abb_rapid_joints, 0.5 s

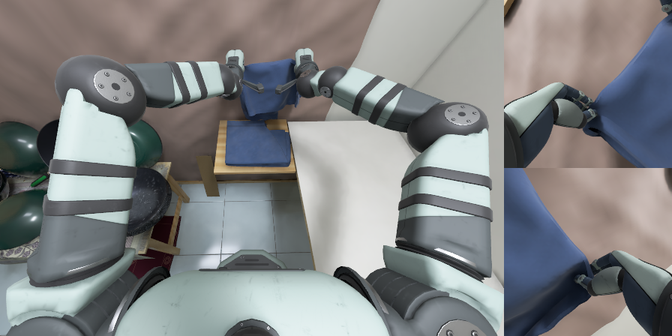R joints 109 29 69 77 23 45 -63, 758 -168 311, 71 -15 -69, 70 4 72, 0, tips 22 37 103, 17 51 107, 7 46 105, -11 40 102. L joints 125 0 38 73 27 33 -11, 747 39 313, 72 -5 -69, -70 -2 -72, 0, tips 13 -38 102, 18 -51 106, 1 -48 105, -10 -43 103. Torso joints 649. Base. Head 0 57. Camera 126 -1 628, 54 0 -84, 0 -100 0
T_ROB_R: MoveAbsJ [109.0,28.5,69.1,77.1,23.1,45.0,-62.5], vmax, fine, tool0;
T_ROB_R: g_MoveTo 0.0;
T_ROB_R: Set_thumb [21.6,36.5,102.6];
T_ROB_R: Set_index [17.4,51.4,106.6];
T_ROB_R: Set_middle [7.0,45.5,105.0];
T_ROB_R: Set_ring [-10.6,40.5,102.3];
T_ROB_L: MoveAbsJ [124.8,0.3,38.0,72.7,27.2,33.5,-11.4], vmax, fine, tool0;
T_ROB_L: g_MoveTo 0.0;
T_ROB_L: Set_thumb [13.2,-38.1,102.4];
T_ROB_L: Set_index [18.5,-50.5,106.1];
T_ROB_L: Set_middle [1.5,-47.5,105.2];
T_ROB_L: Set_ring [-10.5,-42.6,102.7];
Set_torso [648.7];
Set_base [0.0,0.0,0.0];
Set_head [0.0,57.3];

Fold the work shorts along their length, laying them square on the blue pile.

T_ROB_R: MoveAbsJ [106.5,20.4,68.4,67.4,20.5,44.7,-62.6], vmax, fine, tool0;
T_ROB_R: Set_thumb [19.0,72.0,77.8];
T_ROB_R: Set_index [16.0,21.4,91.6];
T_ROB_R: Set_middle [4.0,34.6,98.1];
T_ROB_R: Set_ring [-10.6,41.2,102.2];
T_ROB_L: MoveAbsJ [122.8,2.8,32.7,69.4,18.3,32.4,-15.2], vmax, fine, tool0;
T_ROB_L: Set_thumb [18.8,-71.5,79.0];
T_ROB_L: Set_index [16.1,-24.0,92.6];
T_ROB_L: Set_middle [4.0,-34.5,98.3];
T_ROB_L: Set_ring [-10.1,-42.4,101.8];
Set_base [-0.1,0.0,0.0];
Set_head [0.1,57.3];
